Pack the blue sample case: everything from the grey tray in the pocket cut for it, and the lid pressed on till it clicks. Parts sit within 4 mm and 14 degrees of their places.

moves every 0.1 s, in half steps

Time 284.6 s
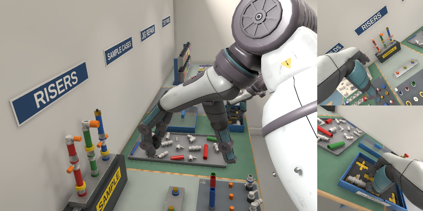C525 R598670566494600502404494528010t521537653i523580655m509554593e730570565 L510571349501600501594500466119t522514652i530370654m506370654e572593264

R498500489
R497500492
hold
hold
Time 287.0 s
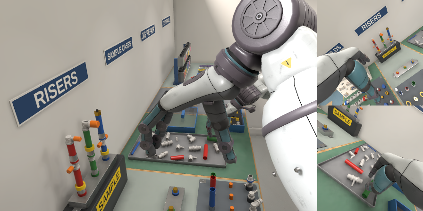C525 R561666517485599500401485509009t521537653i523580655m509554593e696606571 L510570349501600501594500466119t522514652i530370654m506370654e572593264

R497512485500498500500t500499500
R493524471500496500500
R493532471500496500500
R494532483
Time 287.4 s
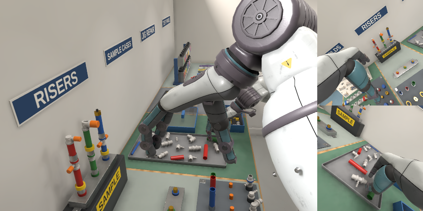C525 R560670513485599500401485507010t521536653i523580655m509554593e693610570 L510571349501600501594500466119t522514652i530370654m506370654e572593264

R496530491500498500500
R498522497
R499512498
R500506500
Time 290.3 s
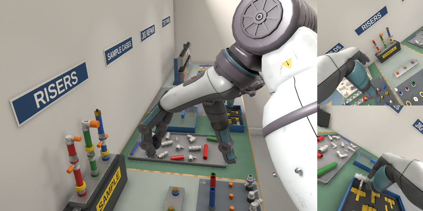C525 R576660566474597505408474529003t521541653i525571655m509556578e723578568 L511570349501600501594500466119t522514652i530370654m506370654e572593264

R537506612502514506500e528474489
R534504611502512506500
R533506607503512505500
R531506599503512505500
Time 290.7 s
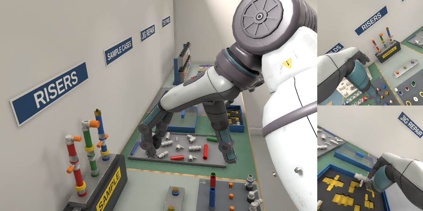C525 R584661589471595509412470537003t521541653i525571655m509556578e728572566 L511570349500600501594500466119t522514652i530370654m506370654e572593264

R527504582502510503500
R521502562
R510502534
R503500512
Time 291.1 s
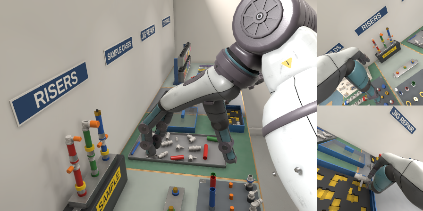C525 R589661603470595511414468541003t521541653i525571655m509556578e729570565 L511570349500600501594500466119t522514652i530370654m506370654e572593264

Rt503512497
hold
R499502498503500501500
R496510498511498502500
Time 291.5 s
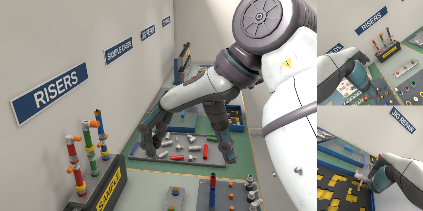C525 R589661603470595512414468540003t522541653i525571655m509556578e729571565 L510570349501600501594500466119t522514652i530370654m506370654e572593264

R494516494521496503500
R492520495527496504500
R493520497525496505500
R494520499517496504500
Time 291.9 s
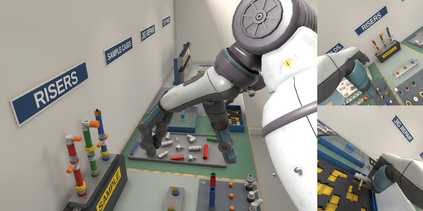C525 R587664603467591524414460533003t522541653i525571655m509556578e729576565 L511570349501600501594500466119t522514652i530370654m506370654e572593264

R493518500
R497512502
hold
R501500502
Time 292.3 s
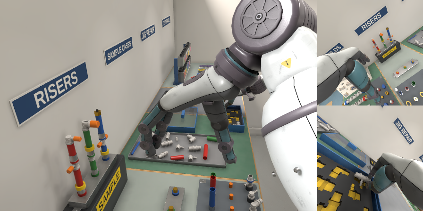C525 R586668603466590528414458530003t522541653i525571655m509556578e728577566 L510571349501600501594500466119t522514652i530370654m506370654e572593264

hold
Rt502510498i501491497
Rt500504499i500497499
R502500499t500499500i500501500
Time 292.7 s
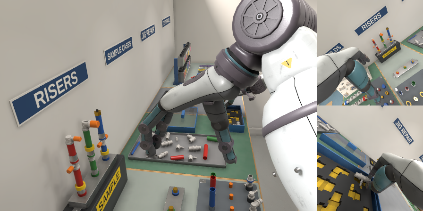C525 R586668603466590528414458530003t522540653i524572655m509556578e728577566 L511570349501600501594500466119t522514652i530370654m506370654e572593264

hold
R503496498t500499500
R504490488499500498500t500499500i500501500
R505484475495498496500t501497500i500502500
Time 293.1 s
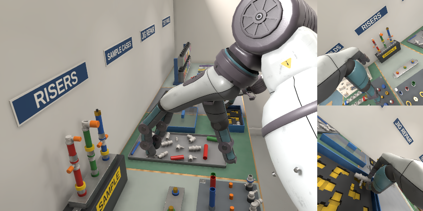C525 R587667603466590528414458530006t522539653i524573655m509556578e729577566 L510571349501600501594500466119t522514652i530370654m506370654e572593264

R501488468491496489500t501496500i500504500
R498494471486496483500t500497500i499505500m500500502
R494498473484496479500t499500500m500498508
R493498471481496479500t499502500m500498509
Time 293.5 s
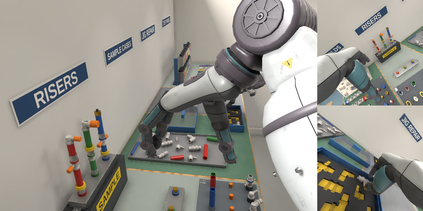C525 R587665596476595520410470531011t522535653i524578655m509555581e727574566 L511570348500600501594500466119t522514652i530370654m506370654e572593264

R493498467480494477500m500499508
R494500466479494475500m500500506
R495510470481494474500m500499504
R496520476483494478500m499500503
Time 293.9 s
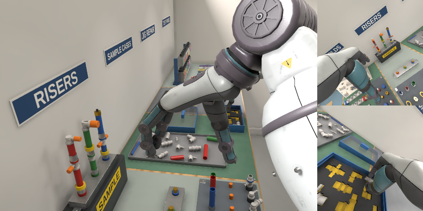C525 R587666589492600505405491530009t521537653i523579655m509554591e723576568 L511570348500600501594500466119t522514652i530370654m506370654e572593264

R496526486490496488500
R500524500497498495500
R503518505i500499499m500500501
R507512510
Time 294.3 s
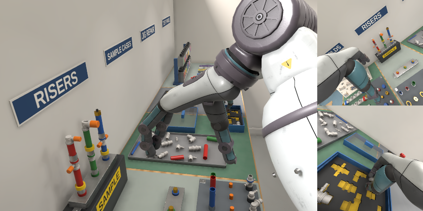C525 R586669587497600501404497528009t521537653i524580655m508554592e720580569 L510571348501600501594500466119t522514652i530370654m506370654e572593264

R506512513
R505510516
R503502512
R503498508
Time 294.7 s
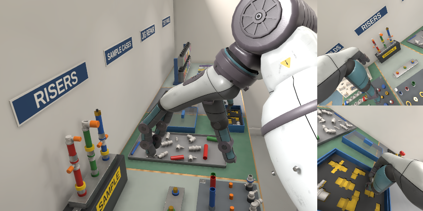C525 R587671589498600500404498528009t521537653i523579655m508554593e721580569 L510570349501600500594500466119t522514652i530370654m506370654e572593264

hold
hold
R499498498
R500490496
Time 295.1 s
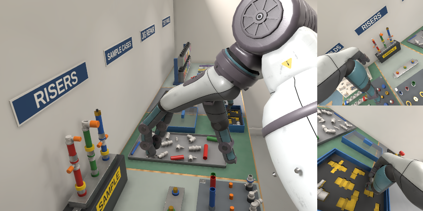C525 R587670590498600501404498528009t521537653i523579655m508554593e721580568 L511570349501600501594500466119t522514652i530370654m506370654e572593264

R500474496
R497460495500498500500
R484450486502490499500
R468452473502478496500
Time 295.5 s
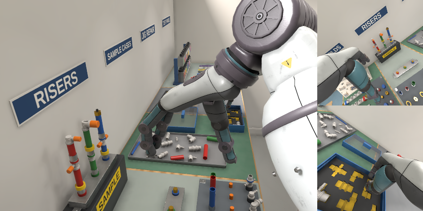C525 R586662588498600501403498525009t521537653i523579655m508554593e721578568 L511570349500600501594500466119t522514652i530370654m506370654e572593264

R442470454503468493500
R421490437505462492500
R410502427506458491500
R411502424507456493500
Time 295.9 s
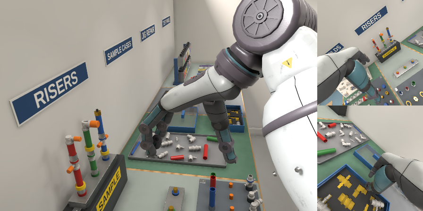C525 R571659576503600505400503499009t521537653i523579655m508554593e709594571 L511570349501600500594500466119t522514652i530370654m506370654e572593264

R412502423508456495500
R412502423508458495500
R412504423507458496500
R412504423508458497500
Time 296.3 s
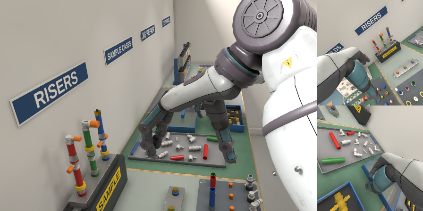C525 R553660560504599511406508468009t521537653i523579655m508554593e686611570 L511570349500600500594500466119t522514652i530370654m506370654e572593264

R413506425509458496500
R413506425509458496500e387536476
R421510430509460499500
R428514437507464500500
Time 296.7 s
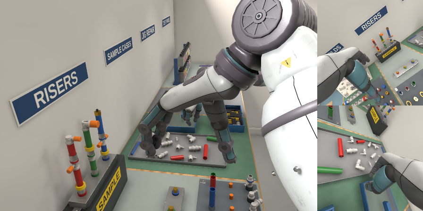C525 R537661547502598518418512444009t521537653i523579655m508554593e662620565 L510570349501600500594500466119t522514652i530370654m506370654e572593264

R443522449506474498500
R457524463504484500500
R478516481
hold
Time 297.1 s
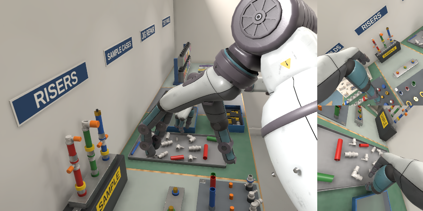C525 R525666537500598522429515431009t521537653i523579655m508554593e650624560 L510571349501600500594500466119t522514652i530370654m506370654e572593264

hold
hold
R513510487494500506500t500499500i500501500
R523520476489500509500
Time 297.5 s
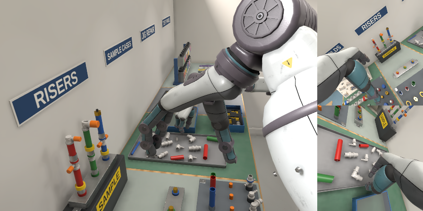C525 R526666535498598520429513431009t521537653i523579655m508554593e652624561 L510570349500600501594500466119t522514652i530370654m506370654e572593264

R525530479489502509500
R516532487490502507500
R508532495493500504500
R500524500
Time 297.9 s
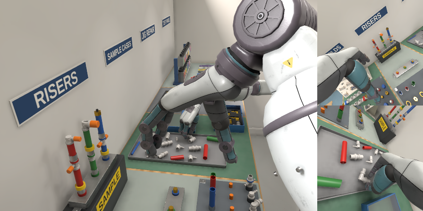C525 R529672532493599514427505431010t521536653i524580655m508554593e659628561 L511570349500600501594500466119t522514652i530370654m506370654e572593264

R498514501
hold
hold
hold
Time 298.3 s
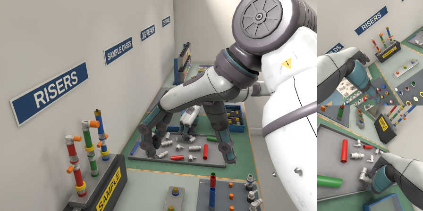C525 R529674532493599514428504431010t522537653i524580654m508554593e660629561 L510571349501600501594500466119t522514652i530370654m506370654e572593264

Rt500503500i500498500
Rt500505500i500497500
Ri500497500
Rt500504500i500496500
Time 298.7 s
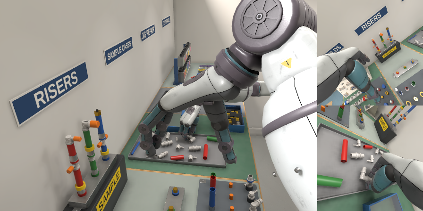C525 R529674532493599514428504431005t522541653i524578655m508554593e660629561 L510571349501600501594500466119t522514652i530370654m506370654e572593264

Rt499504500
Rt499500500i500501500
Rt501504499i501496499m500500499
Rt501508497i501492497m500499496
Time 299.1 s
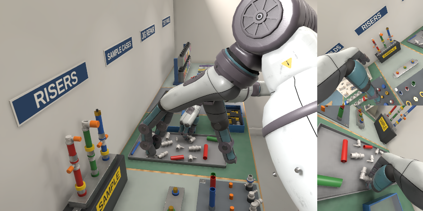C525 R529674532493599514428504431003t521542653i524577655m508554593e660629561 L511570349501600501594500466119t522514652i530370654m506370654e572593264

Rt502511497i502489497
Rt501510497m500500496
R500488500t501510497m500500496
R500470500m500500496
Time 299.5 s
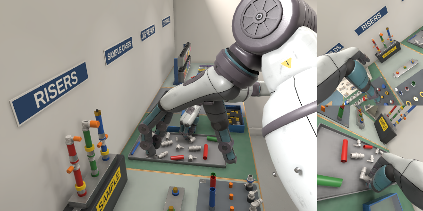C525 R529674532493599514428504431001t522543653i524575654m508554587e660629561 L510571349501600501594500466119t522514652i530370654m506370654e572593264

R505446504500498500500t501508498i501492498m500500496e500474512
R515430509501492502500t500504499i500496499m500500496
R538436525499486503500m500500496
R569460548499482503500m500501497
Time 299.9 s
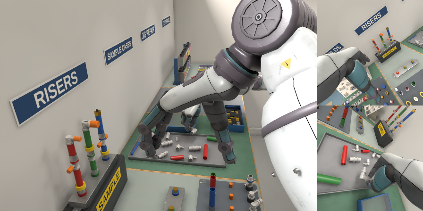C525 R533661535490599514431504427001t522543653i524576655m508554582e662623564 L510571348501600501594500466119t521514652i530370654m506370654e572593264

R595486565499480503500t501506498i501495498
R602500572498480504500t501507498i501493498m500501498
R603508571498480504500t501508498i501492498m500501498
R602510570499480503500t501509498i501491498
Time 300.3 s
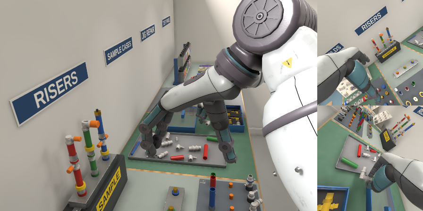C525 R553659549485598512443501418002t522543653i524576654m508555579e683615569 L511570349500600501594500466119t522514652i530370654m506370654e572593264

R599508569499480503500t501510497i501490497e593444511
R601508571498480504500e586436508
R602508572497480502500t501511497
R603510571498480501500
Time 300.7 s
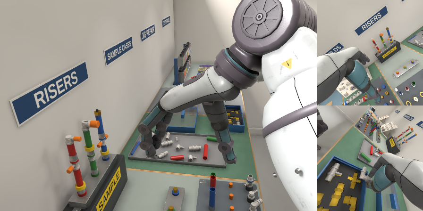C525 R571660561480598510454499411002t522543653i524575654m508556579e703603571 L510571348501600501594500466119t521514652i530370654m506370654e572593264

R599508569499482503500
R593508566499482503500
R582506557498484501500
R565506546497490499500
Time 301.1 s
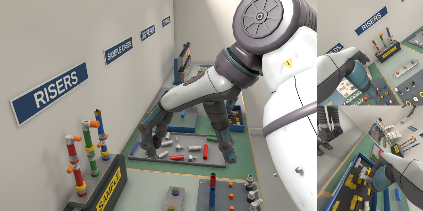C525 R593661576476597506468498405001t522544653i524575654m508556579e715588570 L511570349500600501594500466119t522514652i530370654m506370654e572593264

R544506531
Rt501507498i501493498
R504500502t501504499i501496499
Rm500500501
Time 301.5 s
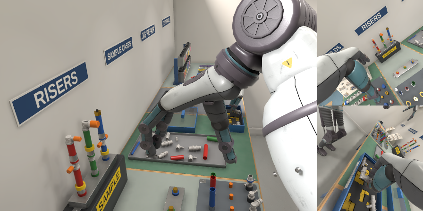C525 R599662580476597505469497405002t522543653i524576654m508556579e717584569 L511570349500600501594500466119t522514652i530370654m506370654e572593264

R500500500m500500502
R498508501t500504499i500497499m500499503
R496522500499500503500t500503499m500499503
R496532500500502504500m500500503
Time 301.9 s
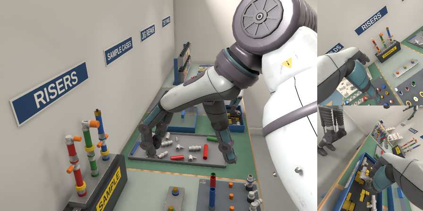C525 R598664580476597504469497405002t522543653i524576654m509555582e717585570 L511570349501600501594500466119t522514652i530370654m506370654e572593264

R496530500m500500503
R497524499499502503500
R497520499
R498512501
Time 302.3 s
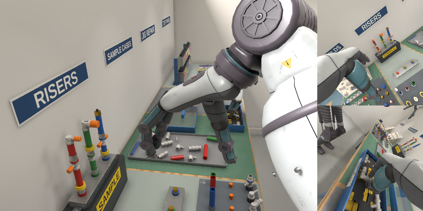C525 R598669580474596505468496405002t522543653i524576654m509555585e716587570 L510571349501600501594500466119t522514652i530370654m506370654e572593264

R502504499
R504500500
R506500498
R508500497
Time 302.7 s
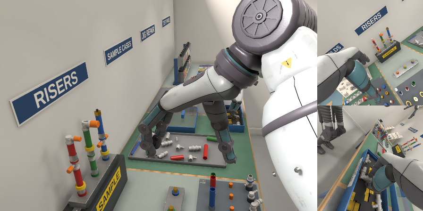C525 R598670580474596505468496405002t522543653i524576654m509555585e717586569 L510570349501600501594500466119t522514652i530370654m506370654e572593264

R508500497
R507498500
R503500501
hold
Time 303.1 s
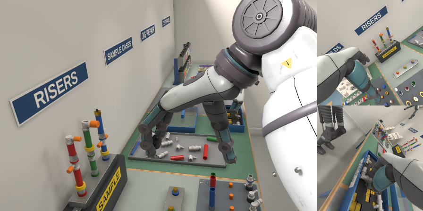C525 R600670580474596505468496405002t522543653i524576654m509555585e718584569 L511570349501600501594500466119t522514652i530370654m506370654e572593264

hold
hold
Rt500502500i500499500
Rt499500500i500499500
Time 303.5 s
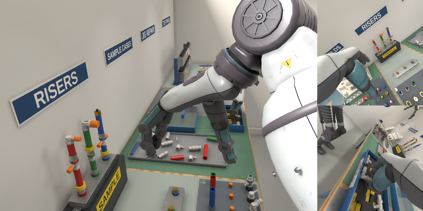C525 R599670580474596505468496405003t522542653i524577655m509555585e718585569 L511571349501600501594500466119t522514652i530370654m506370654e572593264

Rt500499500i500501500
hold
Rt501499500i500501500
Ri500501500
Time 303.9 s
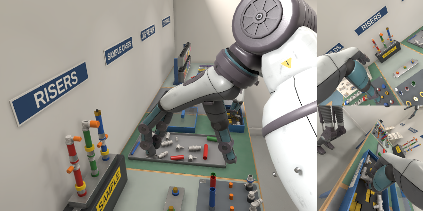C525 R599670580474596505468496405005t522541653i524578655m509555585e718585569 L510571349501600501594500466119t522514652i530370654m506370654e572593264

Rt500499500
hold
Rt500497500m500500503
R500498500
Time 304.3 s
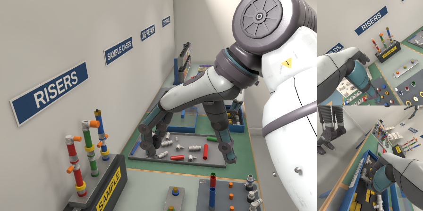C525 R599670580474596505468496405006t522540653i524578655m509555585e718585569 L511570349501600501594500466119t522514652i530370654m506370654e572593264

R502486499t500498500m500501504
R504468500m500500503
R499452491502492499500m500500503
R485444474503480498500m500500503
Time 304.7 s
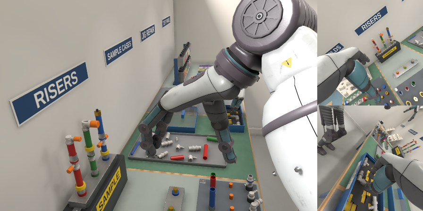C525 R600664579474596505470496405008t522538653i524578655m509555590e718582569 L511570349501600501594500466119t522514652i530370654m506370654e572593264

R463456450503468498500
R442476425506458498500m500500502
R430496410506454498500e419604507
R425502403508454497500
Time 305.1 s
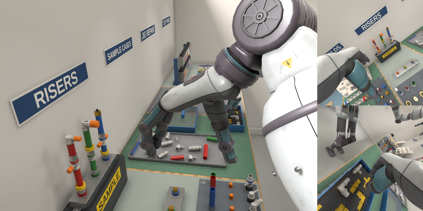C525 R588658562474597501501501400008t522538653i524578655m509555593e708598571 L511571349501600500594500466119t522514652i530370654m506370654e572593264

R424500401509452499500
R427500402507452500500
R430502402507454500500
R430504402508454502500e383556481
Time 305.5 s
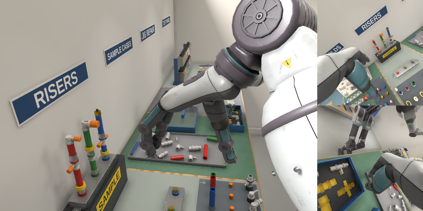C525 R573659541474597497535507407008t522538653i524578655m509555593e684616569 L511570349501600500594500466119t522514652i530370654m506370654e571593264

R430502402507454503500e381544474
R428502404507454503500e380540468
R429502405507454503500e380528466
R431504404507454503500e384500472
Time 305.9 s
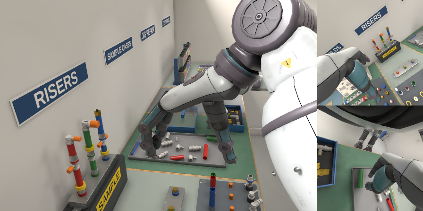C525 R559660523474596493561511422008t522538653i524578655m509555593e659625562 L511571349501600500594500466119t522514652i530370654m506370654e572593264

R431500404505454504500e389472476
R431502404505454504500e390458473
R431502404504454507500e392460465
R432504406504454507500e393460460
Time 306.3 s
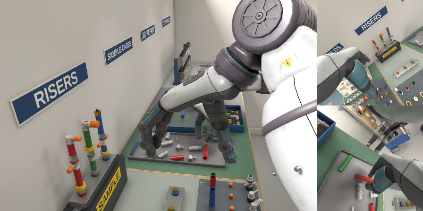C525 R542660500474596487586517451008t522538653i524578655m509555593e635617556 L511570349501600500594500466119t522514652i530370654m506370654e572593264

R434508409503456508500e399454458
R436512415503458508500e406466451
R445518426502464506500e421490448
R459524441502476503500
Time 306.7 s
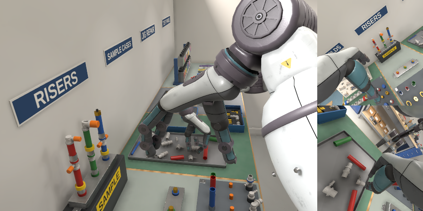C525 R531663484474595482595521476008t522538653i524578655m509555593e615611546 L510571348501600500594500466119t522514652i530370654m506370654e572593264

R474520464501488502500
R489510486499496503500
hold
hold
